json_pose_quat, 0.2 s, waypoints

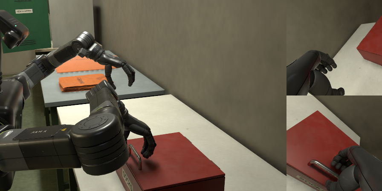R 447 -83 139, -3 -1 -100, 99 10 -3, 36, tips 15 21 124, 21 72 125, 4 72 126, -12 73 121, -27 75 109. L 468 268 259, 24 -9 -97, -91 33 -25, 51, tips 15 -14 124, 21 -80 125, 4 -80 125, -13 -80 122, -28 -83 109. Base. Camera 256 -1005 620, 22 93 -30, 97 -23 -1
{"right": {"position": [0.447, -0.083, 0.139], "rotation": [0.008, -0.672, -0.740, 0.011], "gripper": 0.036, "thumb": [0.015, 0.021, 0.124], "index": [0.021, 0.072, 0.125], "middle": [0.004, 0.072, 0.126], "ring": [-0.012, 0.073, 0.121], "little": [-0.027, 0.075, 0.109]}, "left": {"position": [0.468, 0.268, 0.259], "rotation": [0.074, -0.568, 0.813, -0.105], "gripper": 0.051, "thumb": [0.015, -0.014, 0.124], "index": [0.021, -0.080, 0.125], "middle": [0.004, -0.080, 0.125], "ring": [-0.013, -0.080, 0.122], "little": [-0.028, -0.083, 0.109]}, "base": [0.000, 0.000, 0.000]}

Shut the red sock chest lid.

{"right": {"position": [0.449, -0.083, 0.158], "index": [0.021, 0.073, 0.126], "little": [-0.028, 0.075, 0.109]}, "left": {"position": [0.469, 0.267, 0.259], "thumb": [0.015, -0.013, 0.124], "index": [0.021, -0.079, 0.125]}}
